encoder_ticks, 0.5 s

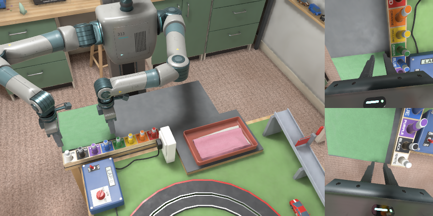R joints 119 71 -122 110 -83 83 -53, 517 -466 56, 0 0 -100, 100 0 0, 33. L joints 92 -13 -88 77 92 -92 -1, 520 -226 56, 0 0 -100, 100 0 0, 33. Torso joints 558. Camera 1376 -290 1130, -62 23 -75, 33 94 1
3405,2855,662,3302,1106,2995,1440,33,3099,1901,1046,2920,3090,1003,2040,33,558

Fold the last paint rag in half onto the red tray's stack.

3403,2850,664,3303,1107,2992,1445,33,3097,1906,1045,2924,3089,1004,2040,33,558
